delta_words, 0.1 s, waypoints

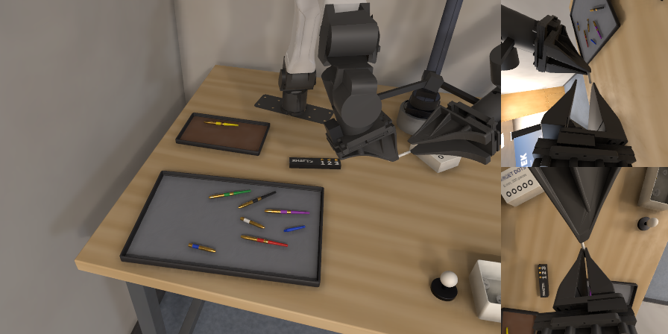R 249 469 591, 39 92 -6, 17 -14 -98, 4. L 288 453 599, -79 43 -43, 40 90 17, 27. Camera 1398, 0 64 77, 100 0 0

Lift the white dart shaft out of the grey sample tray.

R right 11 up 9 away 2 ccw 1 tipright 5 close 4 L right 1 down 2 tipnear 2 cw 1 tipright 1 close 1
